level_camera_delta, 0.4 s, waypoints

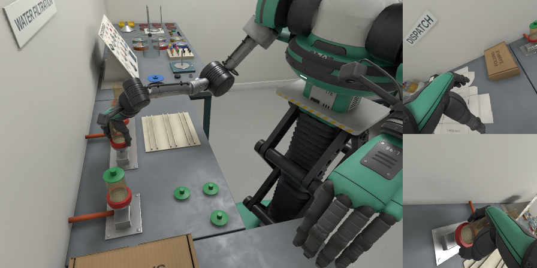R -246 494 626, 2 100 9, -85 -3 53, 62, tips 14 7 124, 21 84 126, 3 85 125, -13 80 122, -27 82 109. L 190 299 206, 0 100 -1, 82 1 57, 96, tips 15 12 123, 21 -106 124, 4 -106 125, -13 -107 122, -28 -104 102. Camera 585, 2 60 80, 100 -3 0

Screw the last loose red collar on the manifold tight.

R503500500501392499504t501499500i500502500m500502500r500508500l500508500 L500499501500500500500
